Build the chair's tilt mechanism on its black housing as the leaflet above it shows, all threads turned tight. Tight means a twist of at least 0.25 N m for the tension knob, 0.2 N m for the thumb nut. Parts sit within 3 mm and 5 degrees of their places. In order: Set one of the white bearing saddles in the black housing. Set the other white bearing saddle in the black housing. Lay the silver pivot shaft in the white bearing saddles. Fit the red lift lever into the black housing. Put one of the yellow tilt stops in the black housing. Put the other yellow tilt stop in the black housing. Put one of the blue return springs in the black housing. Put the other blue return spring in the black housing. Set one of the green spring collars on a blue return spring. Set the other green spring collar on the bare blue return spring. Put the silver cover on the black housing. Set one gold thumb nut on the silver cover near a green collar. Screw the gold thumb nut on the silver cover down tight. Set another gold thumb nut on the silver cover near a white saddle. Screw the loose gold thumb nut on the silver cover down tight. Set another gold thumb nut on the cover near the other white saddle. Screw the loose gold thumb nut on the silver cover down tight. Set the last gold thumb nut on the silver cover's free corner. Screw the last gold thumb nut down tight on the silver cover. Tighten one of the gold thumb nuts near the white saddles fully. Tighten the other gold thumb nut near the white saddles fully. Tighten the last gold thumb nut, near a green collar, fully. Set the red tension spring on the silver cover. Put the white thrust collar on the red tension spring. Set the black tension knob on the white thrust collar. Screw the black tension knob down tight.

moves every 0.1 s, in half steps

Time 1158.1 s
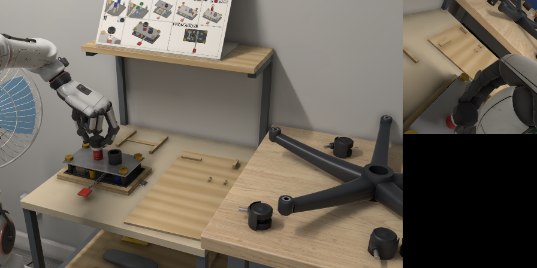C526 R422664581500600502598500478040t521536677i534597678m509596677r485561579l469559572e385577478

R500500500497538500500i500502500m500502500
Rt501499500i500502500m500502500
Rt501498500i500503500m500503500
Rt501497500
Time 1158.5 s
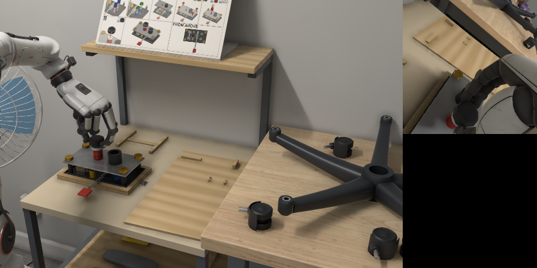C526 R422664581500600501595500468045t521534677i534600678m509599678r485561579l469559572e385578484

Rm500501500
R501498498500488500500i500501500r500499502l500499502
R503498497500452500500m500501500r501497509l500497507
R501498496500420500500i499500500r501498506l500498505
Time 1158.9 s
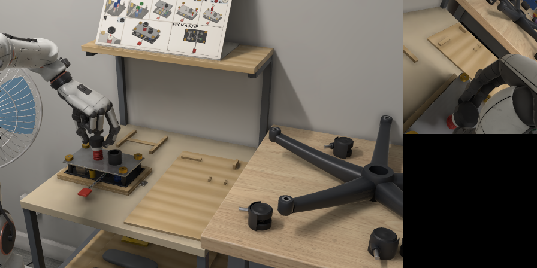C526 R422665581500600500600500491048t522532677i534601678m509601678r486558585l468557577e385577480

R500496494502406501500r500499504l501498508
R501496496502406501500r500500503l502499506
R501496496503414500500l502498504
R501498496503418500500r500500503l501500502
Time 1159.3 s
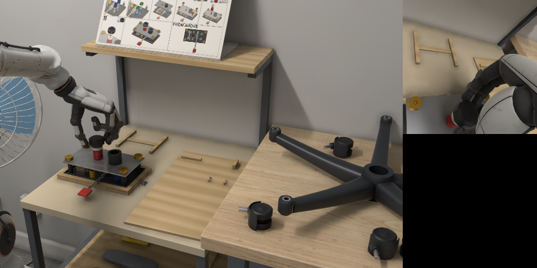C526 R422665580500600498583501556048t522532677i533601678m509601678r486558589l470555583e384575461

R501498496504430501500r499500503
R503496497504444501500
R501496498504452501500r500500503
R501496498503454500500r500499502
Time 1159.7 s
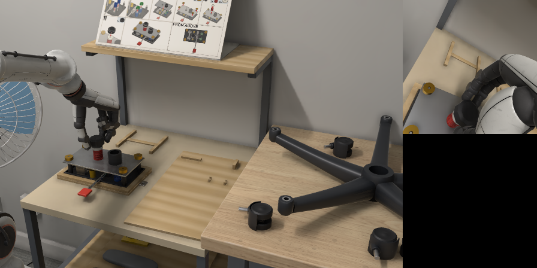C526 R422665580500600499552501585048t522532677i533601678m509601678r486558593l470556584e382575453

R501496498503456500500
R501496498502456501500
R503498500502458501500
R503498500503458503500
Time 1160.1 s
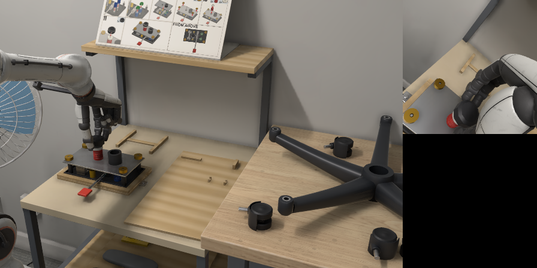C526 R422665580501600499522501598048t522532677i533601678m509601678r486557593l470556584e382575453

R501498498503456503500
R501496498502454501500
R503498500502452501500
R501498498502452501500
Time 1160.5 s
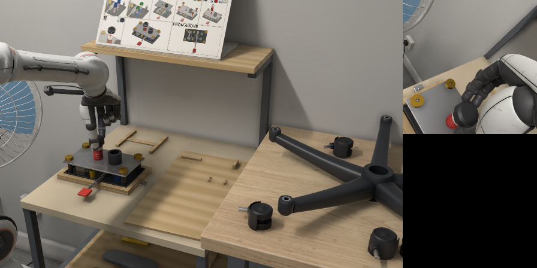C526 R422665580502600500486500599048t522532677i533601678m509601678r486557593l470556584e383575458

R501498498500446503500t500505500i500494499m500496500
R500496500500438503500
R503498500500436503500t500505500i500496500m500496500
R501500498500454503500t500503499i500499500m500499500
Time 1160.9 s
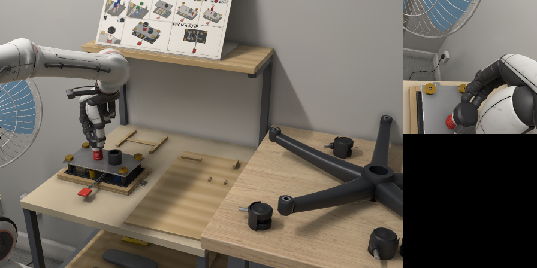C526 R422664580501600501445500583041t522535677i534597678m509598678r486557593l470556584e390576468

Rt500513497i499494499m500496498r500501497l500500497
Rt501521494i499490497m500492497r500500496l501500496
Ri499489497m500492497r500500496l501501496
Rt501520495i499489497m500491497r500500496l501501496
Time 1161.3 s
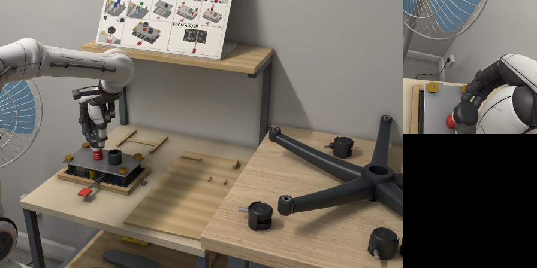C526 R423665580500600501442500581038t522538676i534597678m509597677r486557589l470556580e391576471

R498498499500524500500t501520495r500501496
R498498499498554499500r500501496l500501497
R498498499498566499500r500501496l500501497
R500500497500562500500
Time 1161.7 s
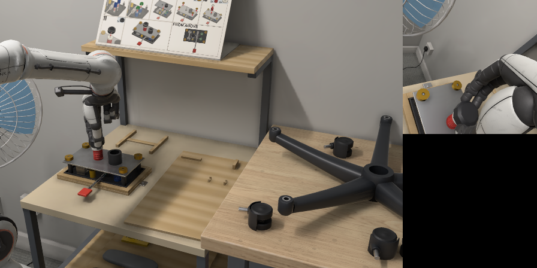C526 R422664580500600499476501597038t521537676i534596678m509596677r486558584l469558576e386575464

R500500497501556498500t502519496m499492498r500501496l500501497
R500500497500550497500t503518496l500501497
R500500497500546497500i498490498r500501497
R501502498498544499500t502517496i498491498m500493498r499502498l500501499
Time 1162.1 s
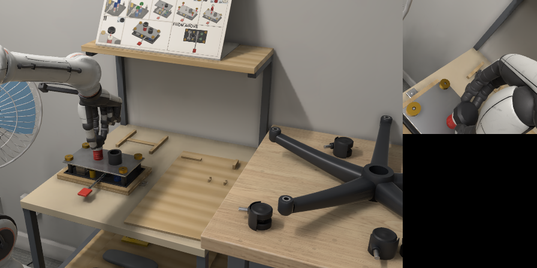C526 R422664580500600500513501599038t522537676i534597678m508596677r486559580l469559573e382575455

R501502498498544499500t502516496i499491498
R501502498500544497500r499502499
R501502498500544497500t501515496
R501502498498544499500m500494498
